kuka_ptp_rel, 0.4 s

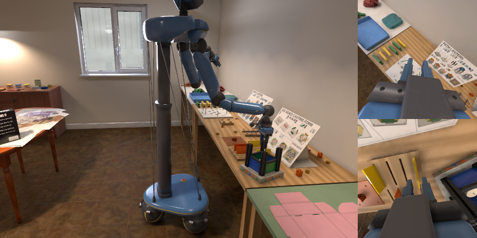R joints 38 19 71 0 -90 -32, 450 -505 905, 0 0 -100, -10 -99 0, 26. L joints 30 20 142 0 -112 0, 481 448 1315, 66 38 -65, 50 -87 0, 26. Torso joints 834. Base. Camera -366 -1728 1523, 20 93 -31, 98 -21 1

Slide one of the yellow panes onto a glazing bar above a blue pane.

R: PTP_REL {A1 -0.08, A2 0.84, A3 -6.57, A4 -0.01, A5 5.74, A6 0.09}
